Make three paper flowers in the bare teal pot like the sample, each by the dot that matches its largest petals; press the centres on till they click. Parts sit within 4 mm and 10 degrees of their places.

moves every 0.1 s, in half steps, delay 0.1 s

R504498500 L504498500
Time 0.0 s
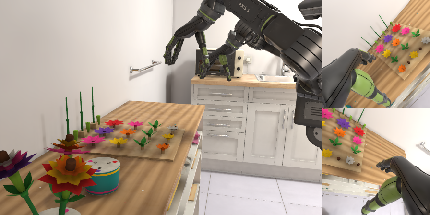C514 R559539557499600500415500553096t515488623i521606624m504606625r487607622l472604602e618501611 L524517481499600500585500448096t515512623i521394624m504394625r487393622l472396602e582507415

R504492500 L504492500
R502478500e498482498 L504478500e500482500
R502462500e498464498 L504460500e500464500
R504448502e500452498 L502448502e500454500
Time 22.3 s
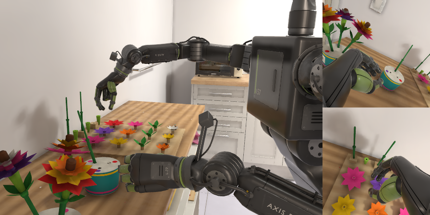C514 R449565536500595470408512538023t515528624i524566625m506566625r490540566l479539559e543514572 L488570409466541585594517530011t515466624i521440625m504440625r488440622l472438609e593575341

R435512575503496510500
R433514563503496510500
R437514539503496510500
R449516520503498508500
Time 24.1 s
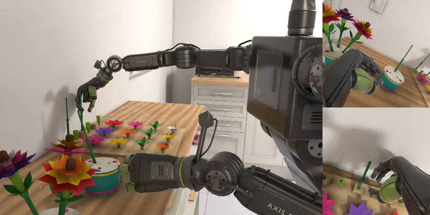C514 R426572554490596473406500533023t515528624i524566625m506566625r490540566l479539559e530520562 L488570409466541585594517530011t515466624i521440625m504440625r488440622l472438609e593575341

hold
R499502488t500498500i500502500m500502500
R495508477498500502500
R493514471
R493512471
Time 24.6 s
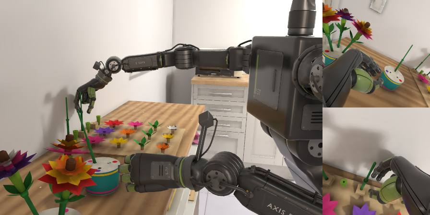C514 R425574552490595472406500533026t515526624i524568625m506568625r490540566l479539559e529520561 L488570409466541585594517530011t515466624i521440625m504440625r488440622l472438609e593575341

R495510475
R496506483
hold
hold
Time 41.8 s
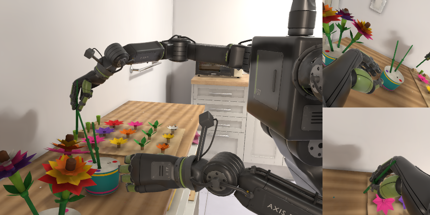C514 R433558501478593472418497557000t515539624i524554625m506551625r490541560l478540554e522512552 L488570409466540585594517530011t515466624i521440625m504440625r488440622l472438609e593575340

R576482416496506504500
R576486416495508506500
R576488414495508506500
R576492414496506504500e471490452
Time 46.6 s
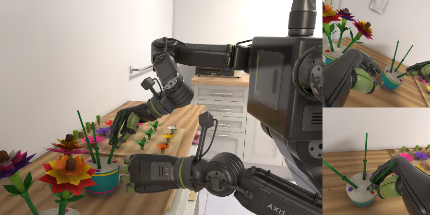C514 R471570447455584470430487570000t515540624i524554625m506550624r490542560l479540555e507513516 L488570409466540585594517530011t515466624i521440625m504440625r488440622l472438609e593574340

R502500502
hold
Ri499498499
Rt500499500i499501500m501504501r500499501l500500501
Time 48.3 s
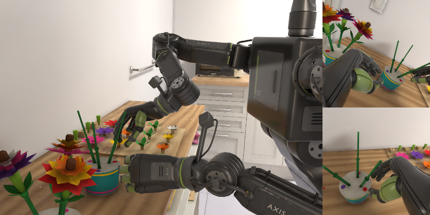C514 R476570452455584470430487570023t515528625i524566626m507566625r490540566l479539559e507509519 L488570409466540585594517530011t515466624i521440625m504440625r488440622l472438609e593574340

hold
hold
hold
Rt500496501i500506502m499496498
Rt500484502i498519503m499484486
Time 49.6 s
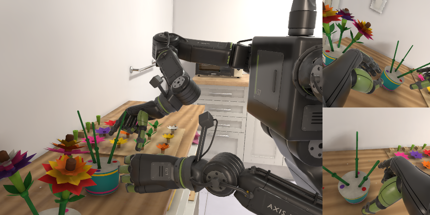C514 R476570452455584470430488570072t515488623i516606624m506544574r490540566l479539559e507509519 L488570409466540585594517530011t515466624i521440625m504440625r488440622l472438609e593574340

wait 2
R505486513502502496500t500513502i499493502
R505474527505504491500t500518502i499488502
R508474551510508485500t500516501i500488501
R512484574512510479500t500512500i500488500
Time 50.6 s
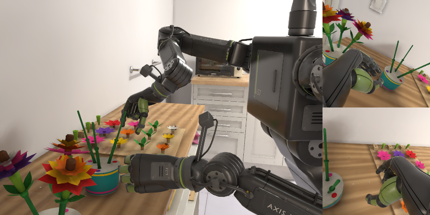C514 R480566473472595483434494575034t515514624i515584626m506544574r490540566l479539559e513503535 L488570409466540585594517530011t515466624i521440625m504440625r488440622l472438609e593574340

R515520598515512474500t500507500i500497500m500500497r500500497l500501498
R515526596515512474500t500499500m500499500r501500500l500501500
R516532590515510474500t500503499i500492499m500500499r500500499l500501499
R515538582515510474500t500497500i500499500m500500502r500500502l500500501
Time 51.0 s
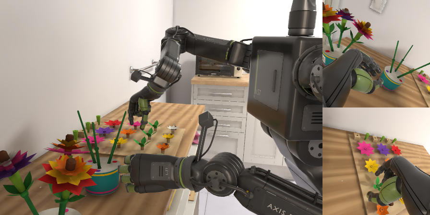C514 R483571495491600496440498580027t515519625i515578626m506543573r490540564l478539558e520503548 L488570409466540585594517530011t515466624i521440625m504440625r488440622l472438609e593574340

R511540562512510479500
R509538541510506483500
R505530523507504489500
R503522510505504493500
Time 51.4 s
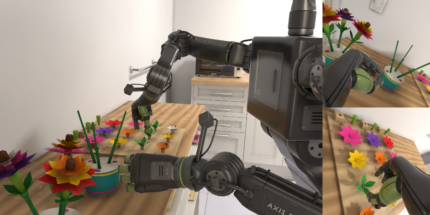C514 R486580509508600505444500583028t515517624i515577626m506543574r490540566l478539559e523507553 L488570409466540585594517530011t515466624i521440625m504440625r488440622l472438609e593574340

R502512502
hold
hold
hold
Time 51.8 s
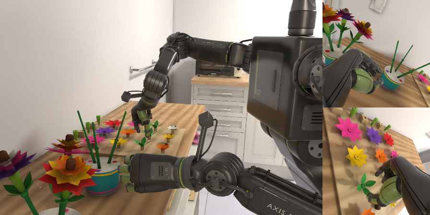C514 R486583511511599507446500584029t515516624i515577626m506543574r490540566l478539559e522508552 L488570409466540585594517530011t515466624i521440625m504440625r488440622l472438609e593574340

hold
hold
hold
R502498498
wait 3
R500522500
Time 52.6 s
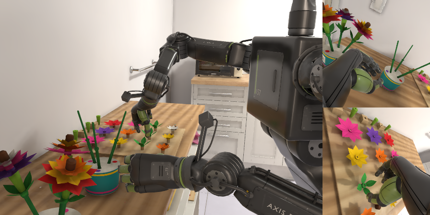C514 R486583510511599507446500584029t515516624i515577626m506543574r490540566l478539559e522508551 L488570409466540585594517530011t515466624i521440625m504440625r488440622l472438609e593574340

R500544498
R500546498
R500536500
R502526500
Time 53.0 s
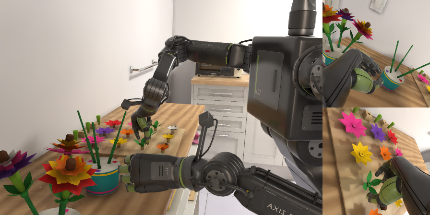C514 R486590510512599507446500584029t515516624i515577626m506543574r490540566l478539559e520512550 L488570409466540585594517530011t515466624i521440625m504440625r488440622l472438609e593574340

R504516500e495506491
R502506500e495498491
R502500500
hold
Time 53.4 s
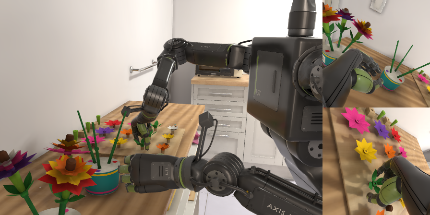C514 R486595510511599507446500584029t515516624i515577626m506543574r490540566l478539559e519514549 L488570409466540585594517530011t515466624i521440625m504440625r488440622l472438609e593574340

hold
hold
hold
Rt500512500i500488500
hold
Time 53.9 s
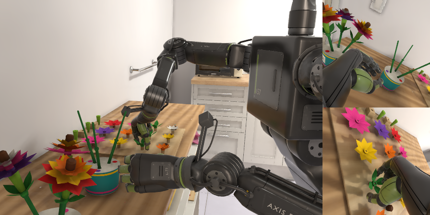C514 R486595510511599507446500584028t515517624i515577626m506543574r490540566l478539559e519513549 L488570409466540585594517530011t515466624i521440625m504440625r488440622l472438609e593574340

Rt500505500i500494500
Rt500503499i500496499m500500498r500500499l501500499
Rt500503500i500497500m500501500r500501500l501500500
Rt500502499i500496499m500500499r500500499
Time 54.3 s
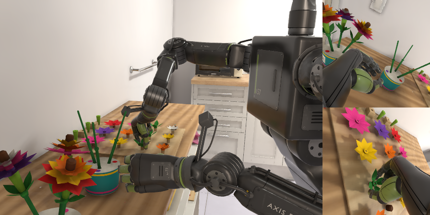C514 R486595510511599507446500584013t515527624i515566625m506543573r490540566l479539559e519513549 L488570409466540585594517530011t515466624i521440625m504440625r488440622l472438609e593574340

Rt500501500m500500499r500500498l500500499
Rt500501500m500500501r500499500l500500501
Rt500502500i500498500m500500499r500500499l500500499
Rm500500498
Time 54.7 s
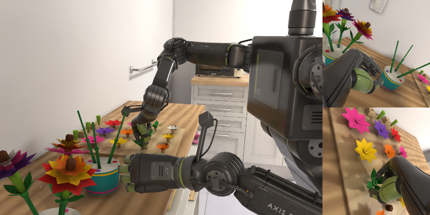C514 R486595510511599507446500584010t515528624i515563625m506544574r490540565l479539559e519513549 L488570409466540585594517530011t515466624i521440625m504440625r488440622l472438609e593574340

R502490500r500501498l500500498
R500472500500498500500t500502500i500498500
R493454491498490500500m500500499
R480440478494478497500t500502500r500500499
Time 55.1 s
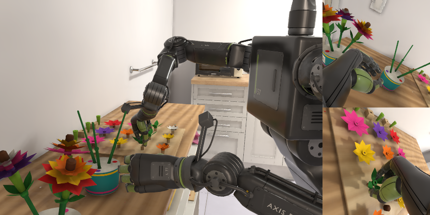C514 R485591510511599507445500583009t515529624i515562625m506544571r490541563l479539557e520512549 L488570409466540585594517530011t515466624i521440625m504440625r488440622l472438609e593574340

R468434464491470495500
R459432453489466495500
R455436449489464495500m500500501
R453438448488464497500t500501500r500500501
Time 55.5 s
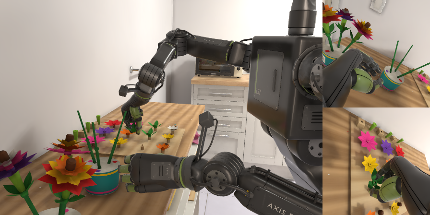C514 R478577501513599503428508569008t515530624i515562625m506544571r490540563l479539557e520505549 L488570409466540585594517530011t515466624i521440625m504440625r488440622l472438609e593574340

R454440446488464497500l500500501
R454440444488462497500i500499500m500500501
R454442444488464497500
R452444442488464497500r500500501
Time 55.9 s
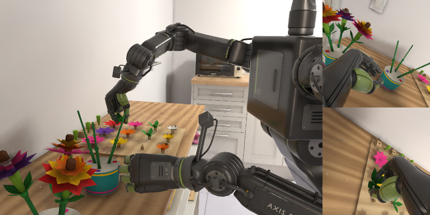C514 R468565489516599499412515545008t515529625i515562625m507543572r490540564l478539558e519500546 L488570409466540585594517530011t515466624i521440625m504440625r488440622l472438609e593574340

R452446442488464497500
R452446442488464497500m500500501
R452448440488464497500
R451450438488464497500
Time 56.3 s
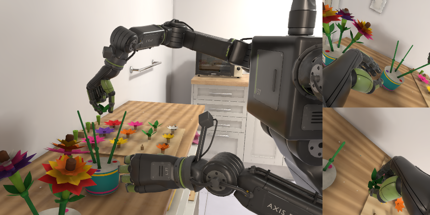C514 R457553476520598496404521519008t515529625i515562626m507543572r490540564l478539558e516498538 L488570409466540585594517530011t515466624i521440625m504440625r488440622l472438609e593574340

R451454436488464497500
R451456434488464497500
R459466437490466497500
R466480444492472497500
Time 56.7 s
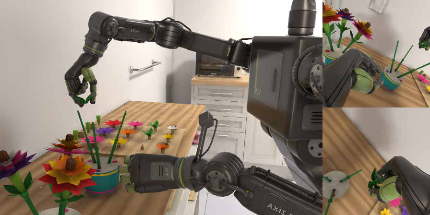C514 R446543462525597494403524491008t515529625i515562626m507543573r490540564l478539558e511498526 L488570409466540585594517530011t515466624i521440625m504440625r488440622l472438609e593574340

R479496457492480499500
R493508475494486499500
R501510490496490500500
hold
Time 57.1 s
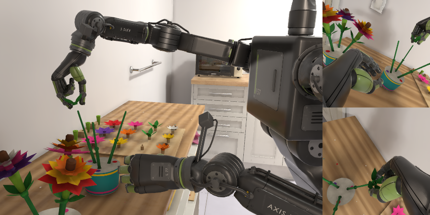C514 R442544453528596494406526476008t515529625i515562626m507543573r490540564l478539558e508500515 L488570409466540585594517530011t515466624i521440625m504440625r488440622l472438609e593574340

hold
R504498502
hold
R504502502498500500500
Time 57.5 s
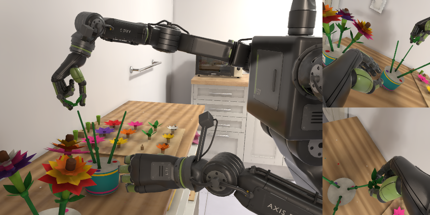C514 R443544453528596494407525475008t515529625i515562626m507543573r490540564l478539558e508501515 L488570409466540585594517530011t515466624i521440625m504440625r488440622l472438609e593574340

R508510503494500495500
R510512503495502493500
R508508503496500496500
R506506503498500498500
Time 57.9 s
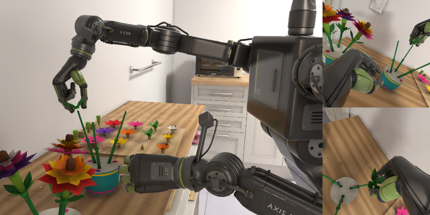C514 R444546453531595491407528475008t515529625i515562626m507543573r490540564l478539558e508502516 L488570409466540585594517530011t515466624i521440625m504440625r488440622l472438609e593574340

R506506501
R506508501
R506510501
R508518499
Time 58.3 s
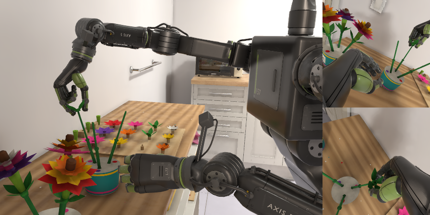C514 R444548453531595491407528475008t515529625i515562626m507543573r490540564l478539558e508503516 L488570409466540585594517530011t515466624i521440625m504440625r488440622l472438609e593574340

R512528497
R517538494
R521548490
R521548492
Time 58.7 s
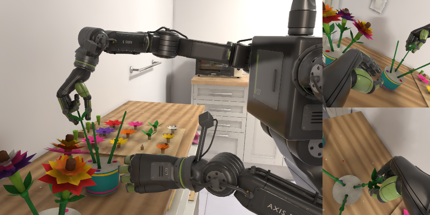C514 R447555451531595491407528475008t515529625i515562626m507543573r490540564l478539558e507506518 L488570409466540585594517530011t515466624i521440625m504440625r488440622l472438609e593574340

R517540494i500501500
R512528497t500499500i500503500m500500502r500500502l500500502
R510518497
R506510499
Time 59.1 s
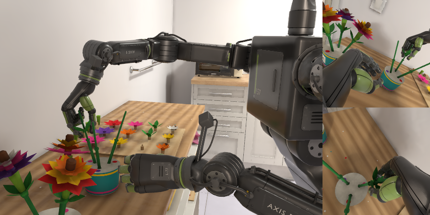C514 R450564450531595491407528475008t515530624i516563625m507543574r490540565l478539559e507510519 L488570409466540585594517530011t515466624i521440625m504440625r488440622l472438609e593574340

R504502500
hold
hold
Rm499500499
hold
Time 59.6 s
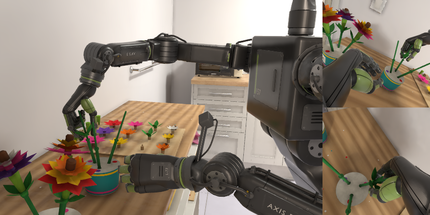C514 R450565449531595491407528475010t515529624i516564625m507543575r490540566l478539560e507511520 L488570409466540585594517530011t515466624i521440625m504440625r488440622l472438609e593574340

hold
R502498504
hold
hold
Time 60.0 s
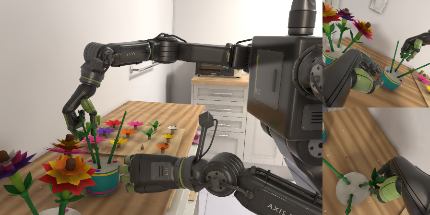C514 R450565450531595491407528475010t515529624i516564625m506544574r490540566l478539560e507511520 L488570409466540585594517530011t515466624i521440625m504440625r488440622l472438609e593574340

hold
Rt500488500i499512500
Rt500487500i499513500
hold
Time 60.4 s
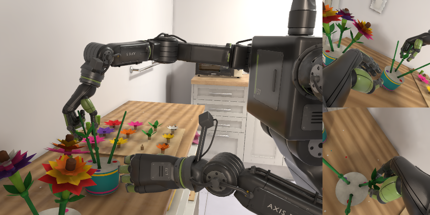C514 R450565450531595491407528475018t515523625i515570626m506544574r490540566l478539560e507511520 L488570409466540585594517530011t515466624i521440625m504440625r488440622l472438609e593574340

hold
Ri500501500
hold
R500488504
R495472507
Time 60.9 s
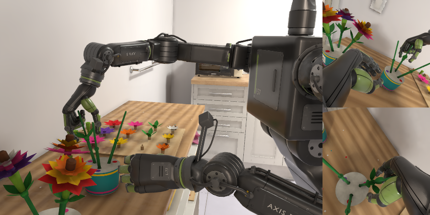C514 R450565450531595491407528475029t515516624i515577625m506543574r490540566l478539560e507511520 L488570409466540585594517530011t515466624i521440625m504440625r488440622l472438609e593574340

R487450511
R480430516
R483424528502504500500
R495432548506512503500e512454517
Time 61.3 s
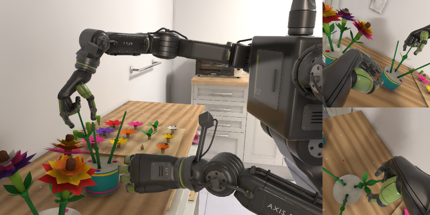C514 R446553452531595491407528475029t515516624i515577625m506543574r490540566l478539560e507507518 L488570409466540585594517530011t515466624i521440625m504440625r488440622l472438609e593574340

R514456570508522503500e520460551
R536488589510530503500e527476578
R550512596511534505500e533486586
R554520595511534505500e535490580
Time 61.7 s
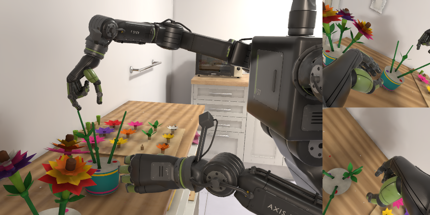C514 R450547468527596491404527494029t515516624i515577625m506543574r490540566l478539560e512499529 L488570409466540585594517530011t515466624i521440625m504440625r488440622l472438609e593574340

R554524591512534503500e536498573
R554528591514534504500
R554530591514534504500
R554532589512534503500
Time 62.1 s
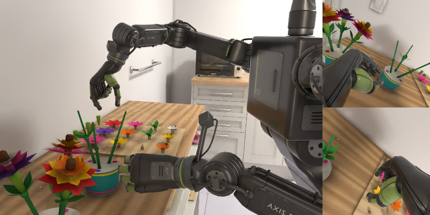C514 R461553487521598494405522521029t515516624i515577625m506543574r490540566l478539560e520498546 L488570409466540585594517530011t515466624i521440625m504440625r488440622l472438609e593574340

R555534587512534503500
R553534586514534504500
R553534586514534504500
R555536585514534504500
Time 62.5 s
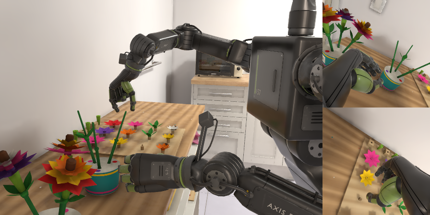C514 R472560506517599497413516546029t515516624i515577625m506543574r490540566l478539560e529500558 L488570409466540585594517530011t515466624i521440625m504440625r488440622l472438609e593574340

R555540583514534504500
R553542580511534505500e540520537
R552546578511532505500e539522533
R550550576514532504500e535520528
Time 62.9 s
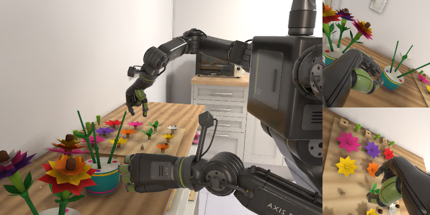C514 R483569524513599502427508568029t515516624i515577625m506543574r490540566l478539560e538505567 L488570409466540585594517530011t515466624i521440625m504440625r488440622l472438609e593574340

R543550565512530503500
R533542546508524503500
R521534529506516501500
R512528515506512501500
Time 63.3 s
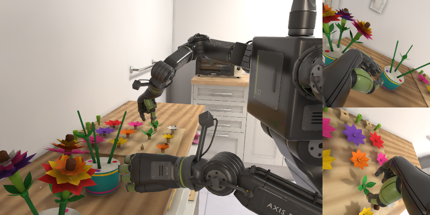C514 R491580537511599506442502581029t515516624i515577625m506543574r490540566l478539560e544509572 L488570409466540585594517530011t515466624i521440625m504440625r488440622l472438609e593574340

R507518507
R504506500
hold
hold
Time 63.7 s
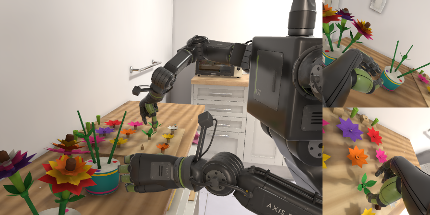C514 R492583539511599508445500584029t515516624i515577625m506543574r490540566l478539560e544511572 L488570409466540585594517530011t515466624i521440625m504440625r488440622l472438609e593574340

hold
hold
R500498496500502500500
hold
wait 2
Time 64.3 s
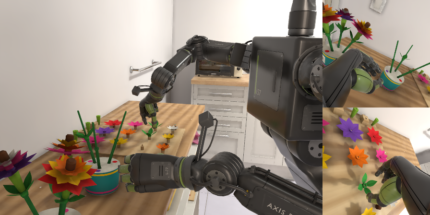C514 R492583538511599508446500584029t515516624i515577625m506543574r490540566l478539560e543511572 L488570409466540585594517530011t515466624i521440625m504440625r488440622l472438609e593574340

R502522500
R502542502
R502544502
R502536500
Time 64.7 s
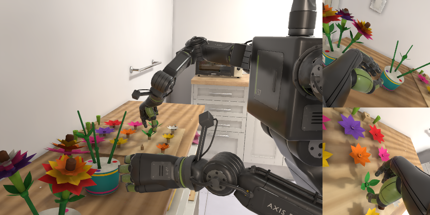C514 R492588538511599508446500584029t515516624i515577625m506543574r490540566l478539560e542513571 L488570409466540585594517530011t515466624i521440625m504440625r488440622l472438609e593574340

R502526498
R502516498
hold
R502500500
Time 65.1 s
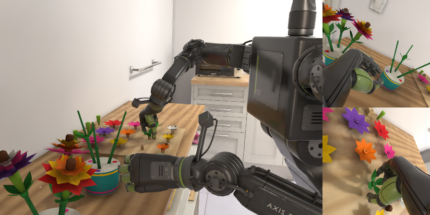C514 R492595538512599508446500584029t515516624i515577625m506543574r490540566l478539560e541515570 L488570409466540585594517530011t515466624i521440625m504440625r488440622l472438609e593574340

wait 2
Rt500512500i500488500
hold
Rt500505500i500494500
Rt500503499i500496499m501500499r500500498l501500499
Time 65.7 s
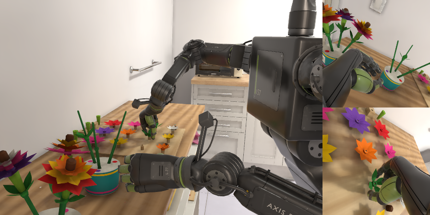C514 R492595538511599508446500584016t515525625i515569626m506543574r490540566l478539560e541515570 L488570409466540585594517530011t515466624i521440625m504440625r488440622l472438609e593574340

Rt500503500i500497500m500500501r499500500l501500500
Rt500502499i500496499m501500500r500500499l500500499
Rt500501500m500500499r500500499l500500498
Rt500501500m500501500r500500501l500499500
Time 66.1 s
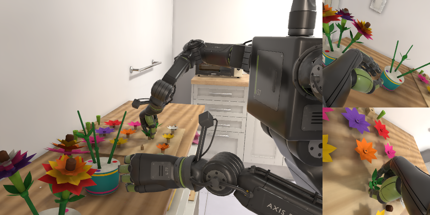C514 R492595538511599508446500584011t515528624i515565625m506543574r490540566l479539559e541515570 L488570409466540585594517530011t515466624i521440625m504440625r488440622l472438609e593574340

Rt500502500i500498500m500500499r500500499l500500499
Rm500500499
R502488500m500500498r500500498l500501498
R500474498r500500498
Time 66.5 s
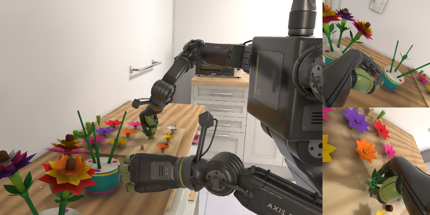C514 R492595538511599508446500584009t515529624i515563625m507543572r490540565l478539558e541515570 L488570409466540585594517530011t515466624i521440625m504440625r488440622l472438609e593574340

R488464485502494500500m500500499
R468464458502484496500i500499500m500500499
R455464435505478494500
R451464418507474495500t500502500e432474440
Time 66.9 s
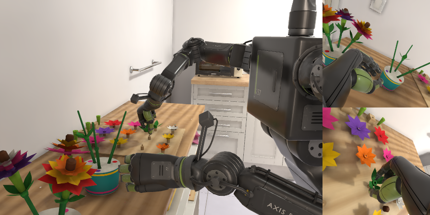C514 R489589535512599509441499581009t515529624i515563625m507543571r490540563l478540557e538513568 L488570409466541585594517530011t515466624i521440625m504440625r488440622l472438609e593574340

R456462410507472495500
R460458407506472497500i500498500
R466456408506472497500
R468456408507472495500
